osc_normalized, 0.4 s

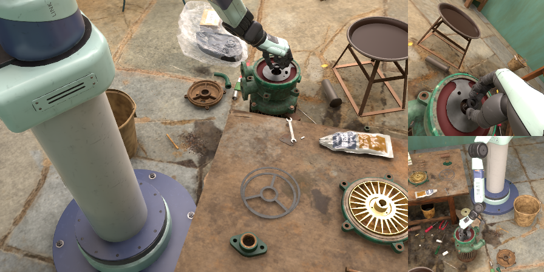R 682 76 323, 9 -6 -99, 84 -54 11, 19, tips 15 29 125, 24 63 125, 6 63 125, -10 43 56, -22 42 51. Camera -54 -648 1187, 32 55 -77, 82 -57 -6

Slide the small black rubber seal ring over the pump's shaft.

[-0.008, -0.006, 0.000, -0.033, -0.141, 0.444, 0.90, 0.000, 0.000, 0.000, 0.000, 0.000, 0.000, 0.000, 0.000, 0.000, 0.000, 0.000, 0.000, 0.000, 0.000, 0.000]
